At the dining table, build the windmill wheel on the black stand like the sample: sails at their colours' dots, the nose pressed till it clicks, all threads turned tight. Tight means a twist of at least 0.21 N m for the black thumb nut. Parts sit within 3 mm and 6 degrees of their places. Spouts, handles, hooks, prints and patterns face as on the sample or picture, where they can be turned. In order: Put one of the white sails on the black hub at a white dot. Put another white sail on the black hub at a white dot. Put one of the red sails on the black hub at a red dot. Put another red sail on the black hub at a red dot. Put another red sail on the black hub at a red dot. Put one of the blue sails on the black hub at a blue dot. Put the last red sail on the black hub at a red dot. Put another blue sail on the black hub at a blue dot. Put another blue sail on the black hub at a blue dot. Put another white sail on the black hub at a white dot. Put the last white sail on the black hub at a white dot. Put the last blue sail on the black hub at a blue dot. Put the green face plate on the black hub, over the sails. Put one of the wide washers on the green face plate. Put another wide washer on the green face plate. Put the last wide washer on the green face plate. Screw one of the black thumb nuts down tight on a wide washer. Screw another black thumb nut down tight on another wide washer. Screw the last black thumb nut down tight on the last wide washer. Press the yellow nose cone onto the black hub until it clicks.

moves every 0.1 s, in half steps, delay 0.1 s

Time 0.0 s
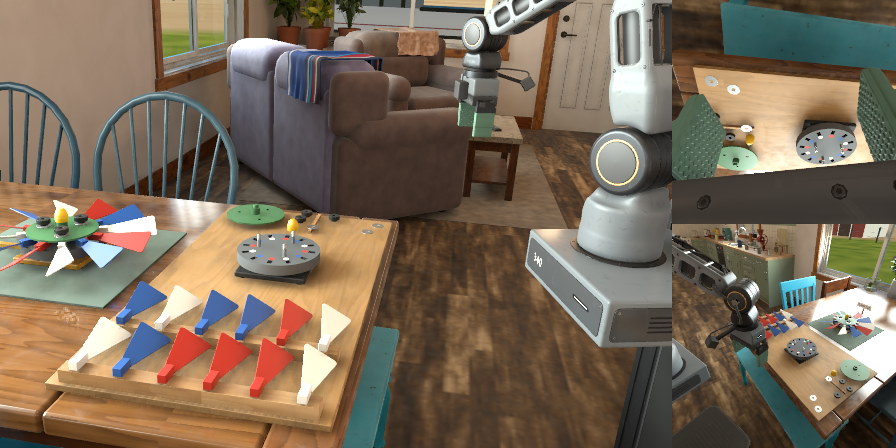C521 R579580592501600499510499401094e622495528

hold
R496500493500502500500
R490502482501504502500
R475504456499508503500
R456506424499514504500
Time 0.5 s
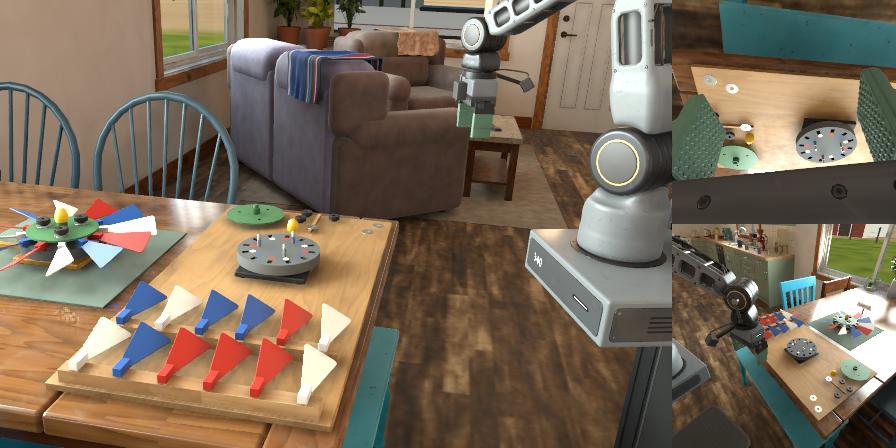C521 R578581589500600500508500400094e622495527

R441506400500520506500
R437506388500522506500
R436508384498522507500
R433508383499522509500
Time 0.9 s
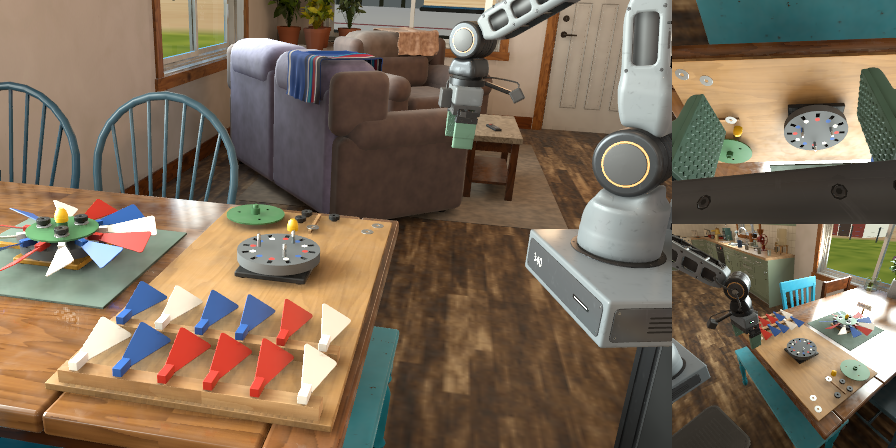C521 R565582568496600500494500400094e625494520

R434508385501522508500
R435508387500522506500
R432508386498522507500
R432508386498522507500
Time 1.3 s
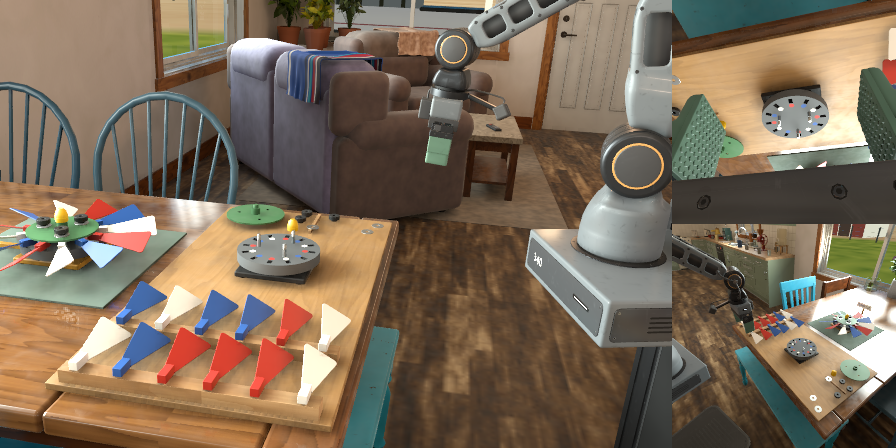C521 R551584544492600503478501403094e626494517

R434508385500522506500
R435508387501522508500
R434508385501522508500
R434508385502524506500
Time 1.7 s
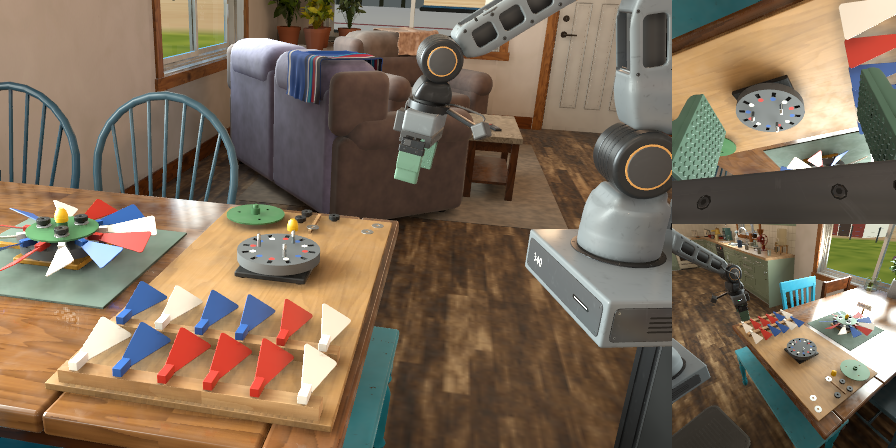C521 R535586517487599506460500408094e616495515

R435508387502522506500
R435508387503522508500
R445506407502518506500
R458504432499514504500
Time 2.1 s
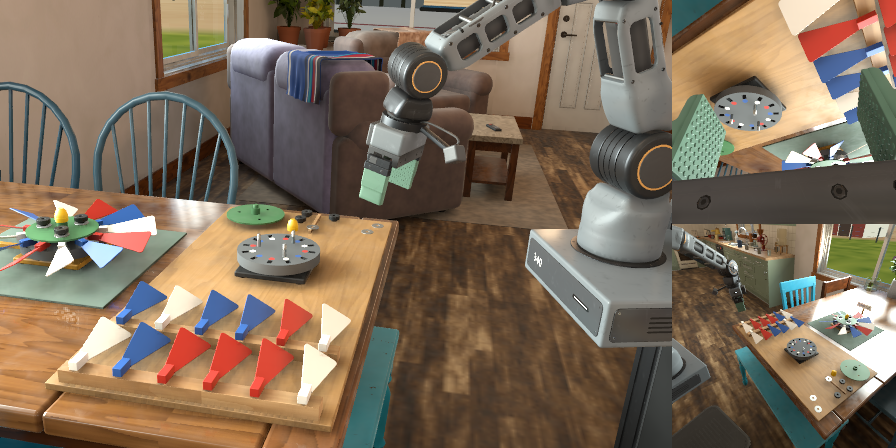C521 R524587496485598511447501415094e606498510

R477502461499508503500
R490500484
R497500497
hold
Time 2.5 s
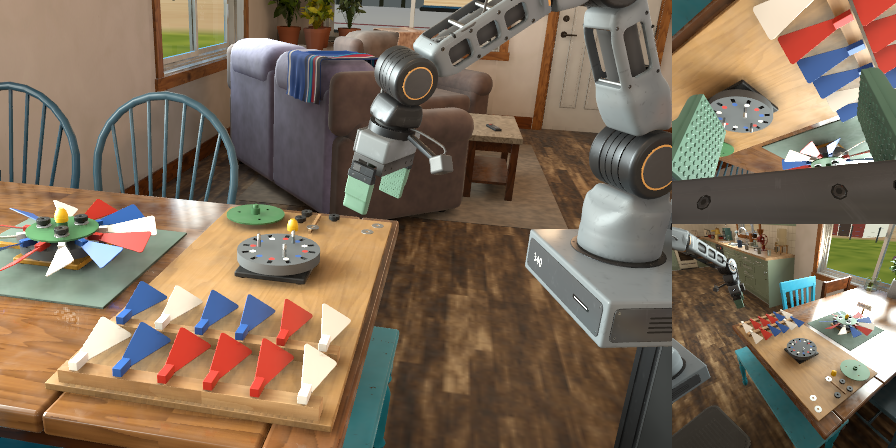C521 R519588489484598511443500418094e600501506

hold
hold
R503504489499508498500
R503512472496522495500
R507528439490548491500
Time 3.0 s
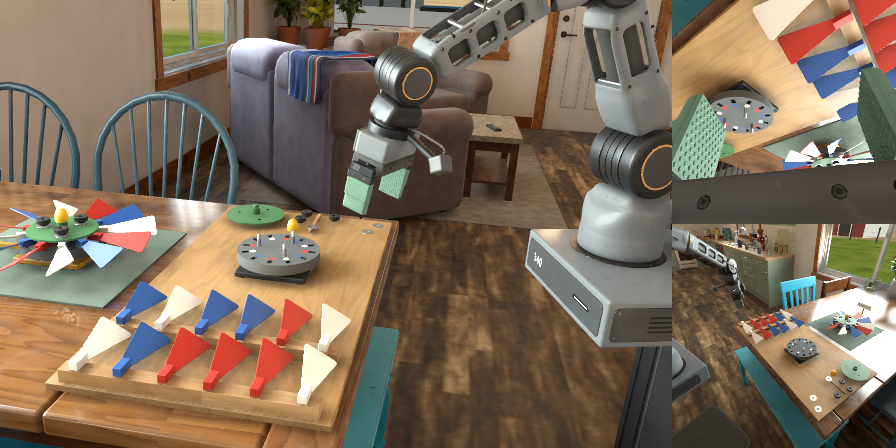C521 R520588488485598511441500419094e600501505

R512540410483572487500
R512542399481578487500
R511536408482570489500
R506522443487546494500
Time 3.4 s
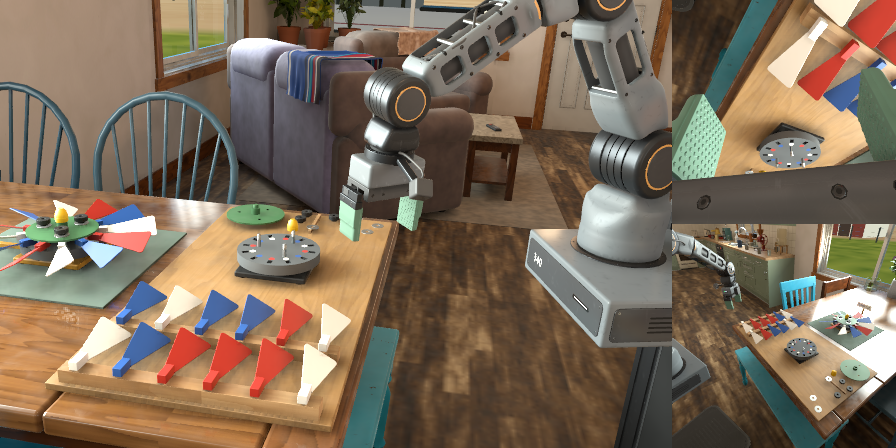C521 R521595472497600506412500453094e592506498

R502510474493522498500
hold
hold
hold
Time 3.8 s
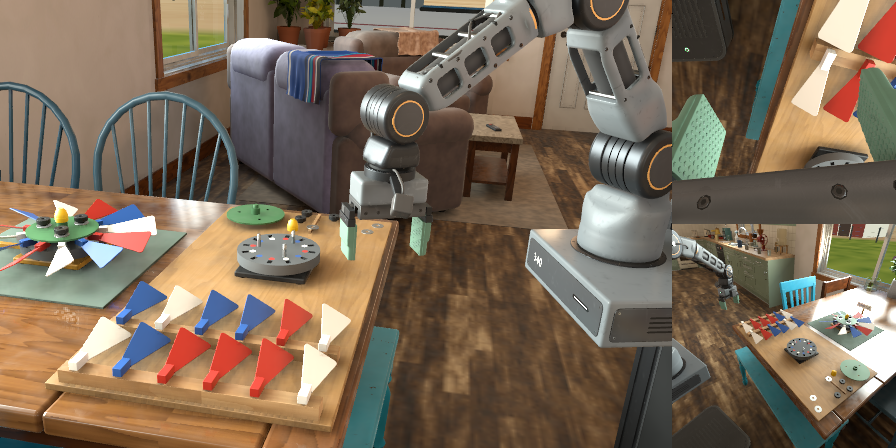C521 R522599464500600501403500474094e590508495

R507510496498498501500
R516524490498494501500
R537552477497486499500
R554578467497480499500
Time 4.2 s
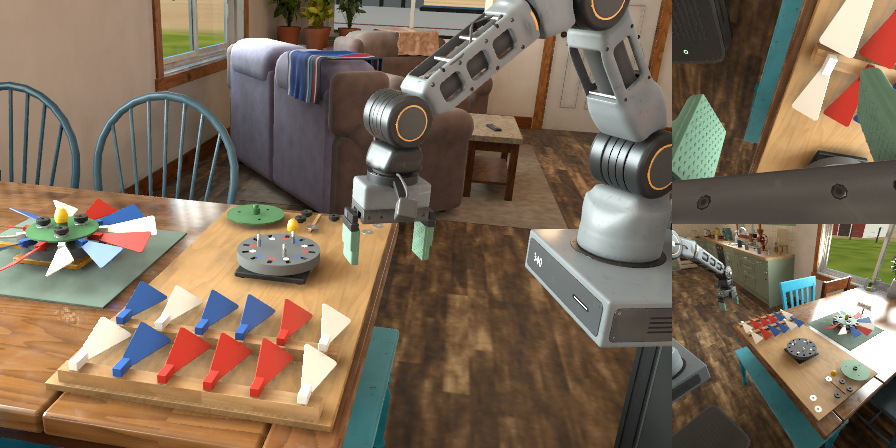C521 R524601463500600500404500472094e590508495

R564594459497476499500
R568598456496474499500
R570600457495474497500
R572602457495474497500
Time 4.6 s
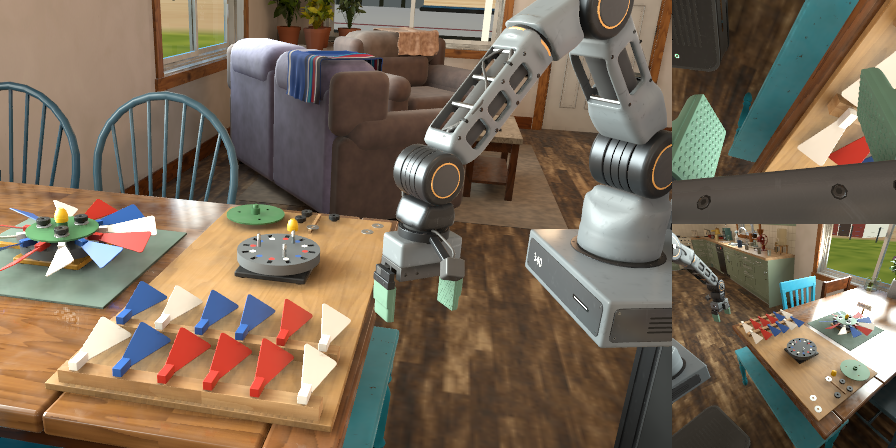C521 R539622453501600497411500454094e588513486

R571602455495474497500
R570600457495472497500
R570600457497472497500
R570600457497474497500
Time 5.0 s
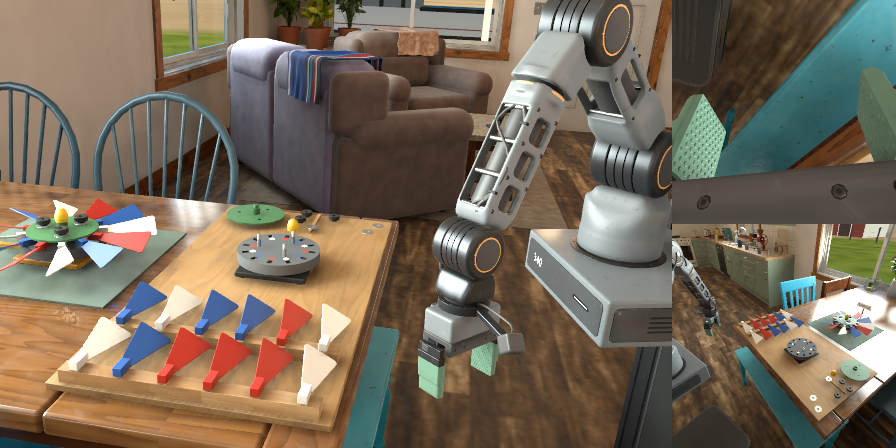C521 R552641445504600495421500439094e586520477

R571600455497474497500
R569598456494474496500
R566592459494476496500
R557582464497480497500
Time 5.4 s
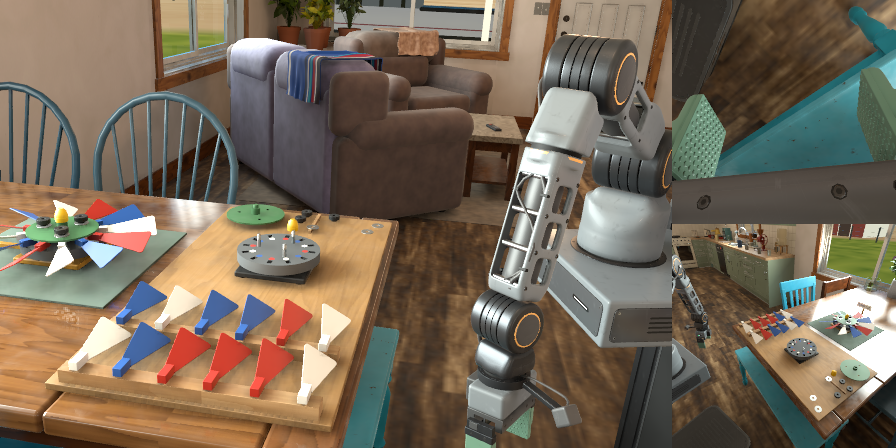C521 R567663436507600494434500425094e585535463

R540556476497486499500
R521528487497492499500
R507508496
hold
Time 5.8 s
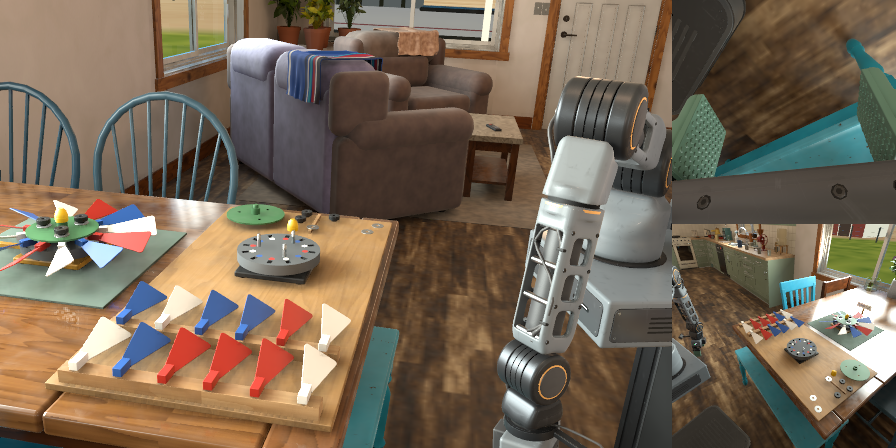C521 R576676431509599493443500418094e587545456

hold
hold
R500500500
R500498500
R500488500
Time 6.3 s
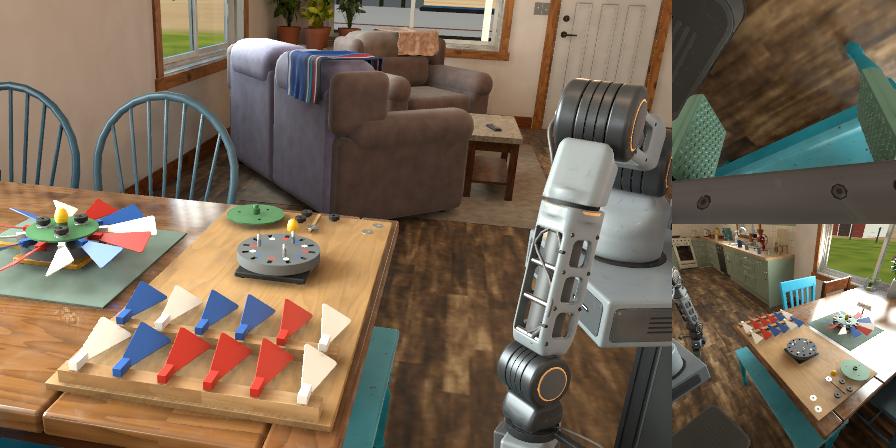C521 R576676430510599493443500418094e587546456

R500470500
R494434500500502500500
R484400501500506500460
R449378506503520501460
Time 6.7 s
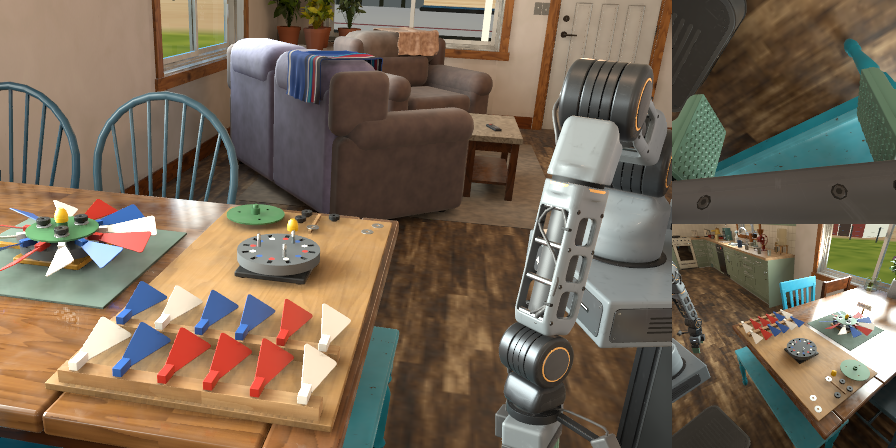C521 R575666430510599492442499418094e589539458

R415374510503534501460
R386380511503544501460
R374394513503550503460
R367428513505554503460
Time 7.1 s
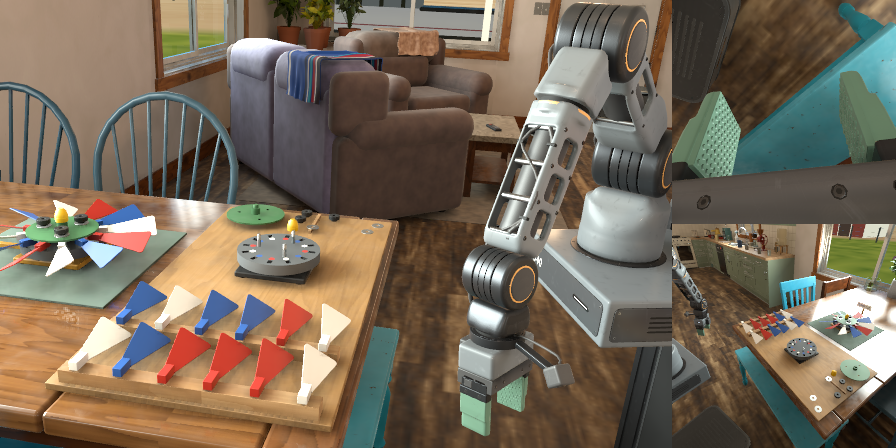C521 R557640432506599492423499436066e589523471

R365462512505554503468
R365490514504554501500
R365498514503554501500
R370502514503552501500
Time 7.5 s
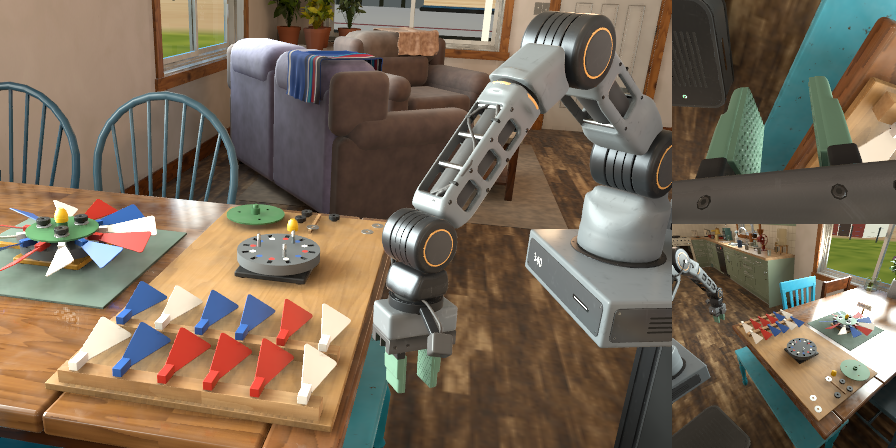C521 R528633435503600493404500471030e580526476

R369502512505552503500
R377508512504550501500
R389512510503546501500
R425522508503530501500
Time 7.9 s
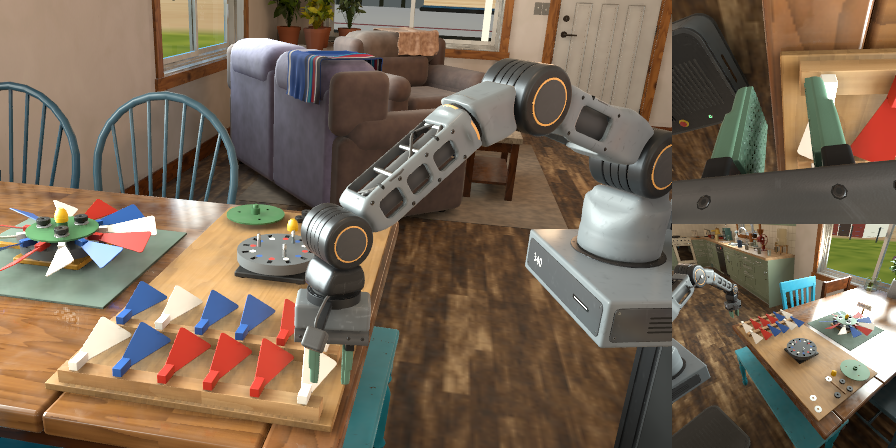C521 R502633437500600496400501508030e569543478

R461526505501516502500
R487522500
R496512499
hold
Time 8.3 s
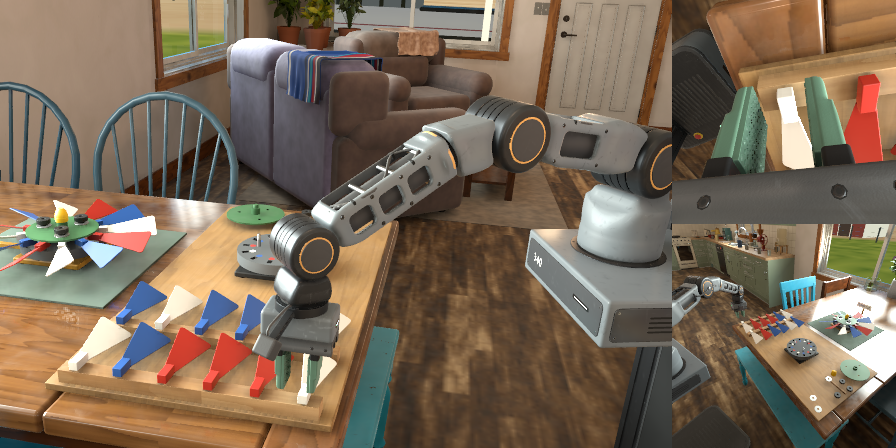C521 R494638438499600497402500519030e564556478

R500502500
hold
hold
R504502511
R508506523
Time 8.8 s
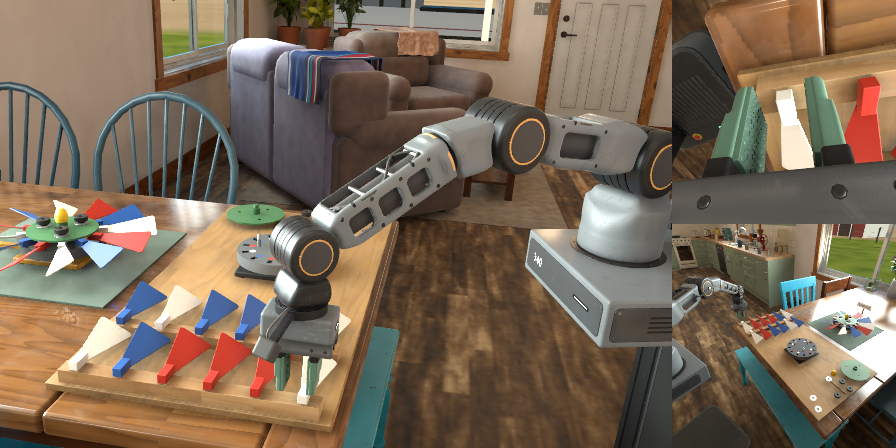C521 R494638439499600497402500519030e563555478

R510522528
R509538527501500497500
R506544517
R502536506
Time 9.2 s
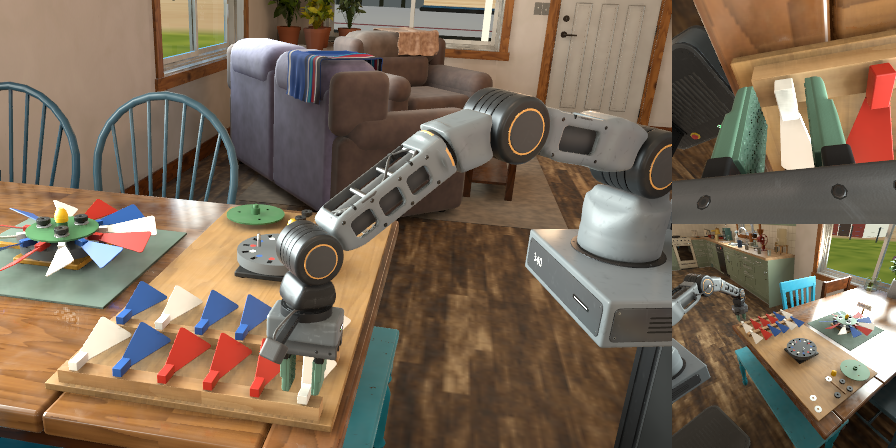C521 R496643444499600497402500519030e563554480

R500520500
R500508500500500500470
hold
hold
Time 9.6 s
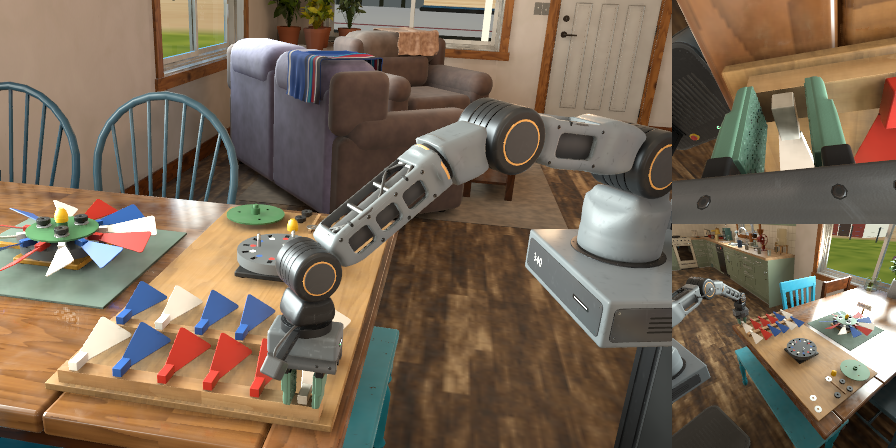C521 R496648444500600497402501519030e562557480

hold
hold
hold
hold
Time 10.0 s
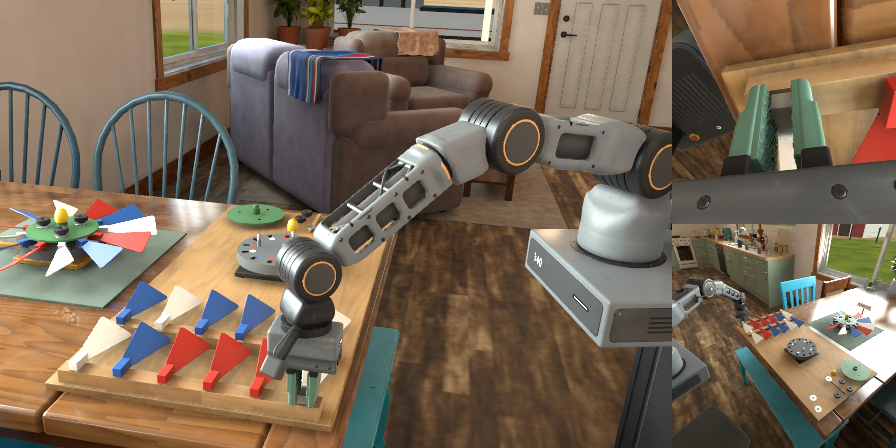C521 R496648444500600497402501519013e562557480

hold
R500498500
R500494500
R500488500
R500478500
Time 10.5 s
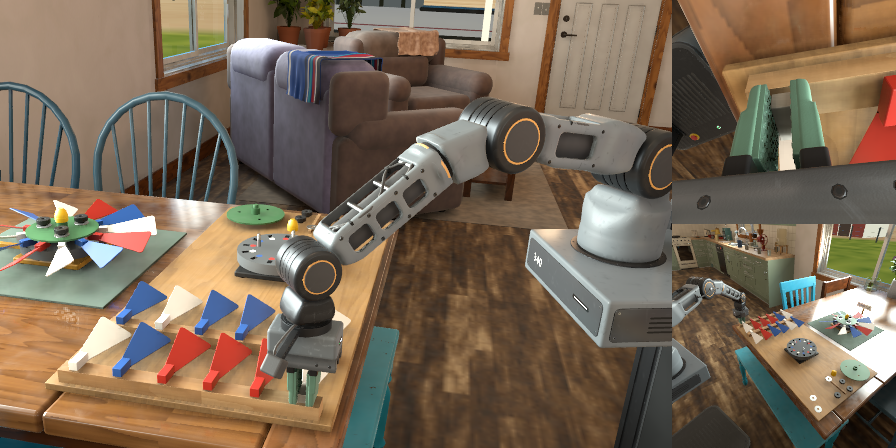C521 R496647444500600497402501519013e562557480

R500466500
R502446499
R501432504500498500500
R499432515500486500500
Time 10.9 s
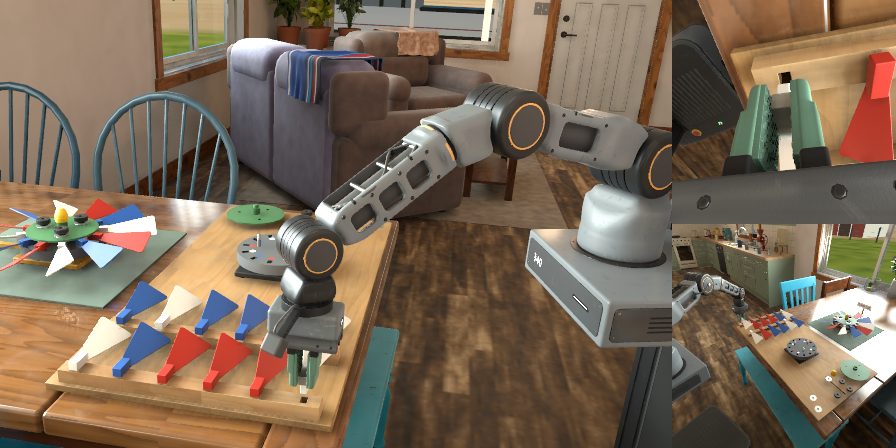C521 R496638444500600497402500518013e563552480

R496444533500470500500
R491466562500442500500
R489488588503416501500
R488500603503402501500
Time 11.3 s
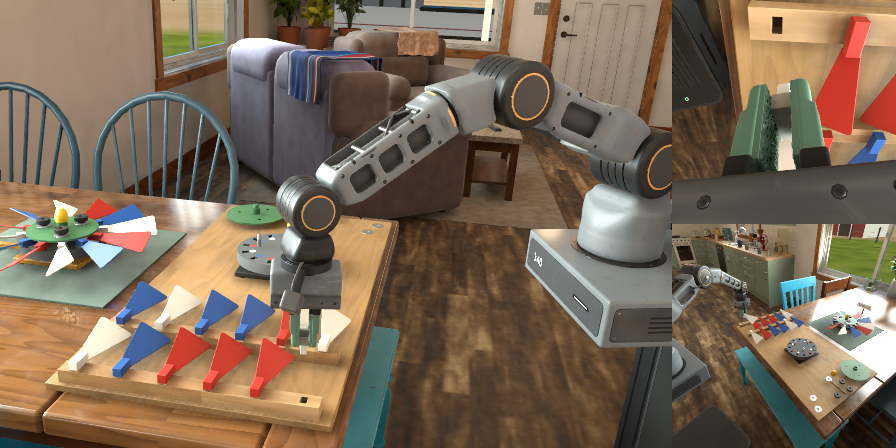C521 R495628454500600497401500487013e565542485

R487500606503400501500
R488500608503398501500
R487500606503398501500
R488500608503396501500
